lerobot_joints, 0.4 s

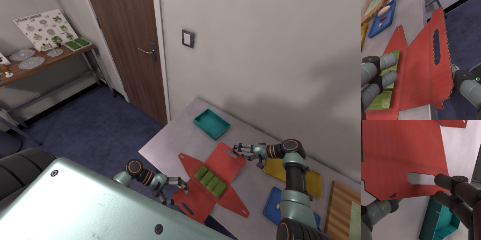R joints 21 6 67 52 -91 -94, 527 -119 877, -1 72 -69, -1 69 72, 32, tips 0 -25 146, 12 24 147, -12 24 147. L joints -32 11 110 74 -81 -51, 234 74 880, 1 -89 -45, -76 29 -59, 56, tips 0 37 146, 12 -36 146, -12 -36 147. Torso joints 817. Base. Camera 121 29 1571, 56 23 -79, 38 -92 0
{"right_j1.pos": 21.2, "right_j2.pos": 6.1, "right_j3.pos": 66.9, "right_j4.pos": 51.8, "right_j5.pos": -90.9, "right_j6.pos": -93.7, "right_grip.pos": 25, "right_thumb_x.pos": 0.0, "right_thumb_y.pos": -25.0, "right_thumb_z.pos": 145.8, "right_index_x.pos": 11.5, "right_index_y.pos": 24.0, "right_index_z.pos": 146.7, "right_middle_x.pos": -11.5, "right_middle_y.pos": 23.9, "right_middle_z.pos": 146.8, "left_j1.pos": -31.9, "left_j2.pos": 10.8, "left_j3.pos": 109.7, "left_j4.pos": 73.7, "left_j5.pos": -80.7, "left_j6.pos": -50.5, "left_grip.pos": 44, "left_thumb_x.pos": 0.0, "left_thumb_y.pos": 37.4, "left_thumb_z.pos": 145.6, "left_index_x.pos": 11.5, "left_index_y.pos": -35.6, "left_index_z.pos": 146.2, "left_middle_x.pos": -11.5, "left_middle_y.pos": -36.0, "left_middle_z.pos": 146.8, "t1.pos": 816.7, "forward.pos": 0.0, "left.pos": 0.0, "turn_left.pos": 0.0}

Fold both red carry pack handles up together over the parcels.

{"right_j1.pos": 17.1, "right_j2.pos": 6.0, "right_j3.pos": 78.2, "right_j4.pos": 52.1, "right_j5.pos": -95.0, "right_j6.pos": -87.8, "right_grip.pos": 25, "right_thumb_x.pos": 0.0, "right_thumb_y.pos": -24.3, "right_thumb_z.pos": 145.9, "right_index_x.pos": 11.5, "right_index_y.pos": 24.2, "right_index_z.pos": 146.7, "right_middle_x.pos": -11.5, "right_middle_y.pos": 24.2, "right_middle_z.pos": 146.9, "left_j1.pos": -30.1, "left_j2.pos": 10.7, "left_j3.pos": 113.8, "left_j4.pos": 73.0, "left_j5.pos": -82.7, "left_j6.pos": -45.0, "left_grip.pos": 44, "left_thumb_x.pos": 0.0, "left_thumb_y.pos": 36.7, "left_thumb_z.pos": 145.6, "left_index_x.pos": 11.5, "left_index_y.pos": -35.9, "left_index_z.pos": 146.3, "left_middle_x.pos": -11.5, "left_middle_y.pos": -35.9, "left_middle_z.pos": 146.9, "t1.pos": 816.8, "forward.pos": -0.2, "left.pos": -0.1, "turn_left.pos": 0.0}
